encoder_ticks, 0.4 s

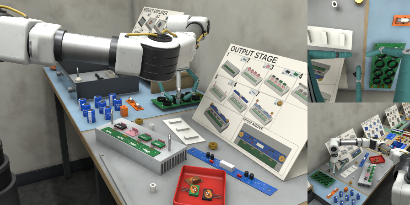R joints 86 41 -75 78 -101 96 165, 641 -206 816, 1 -2 -100, 64 77 -1, 45, tips 0 -29 167, 25 14 167, -25 14 167. Torso joints 250. Base. Camera -59 -1003 1246, 55 75 -36, 80 -59 0
3031,2514,1191,2935,895,3136,3927,45,0,-29,167,25,14,167,-25,14,167,250,0,0,2048

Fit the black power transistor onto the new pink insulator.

2990,2466,1269,2859,825,3155,4022,45,0,-29,167,25,14,167,-25,14,167,249,0,0,2048
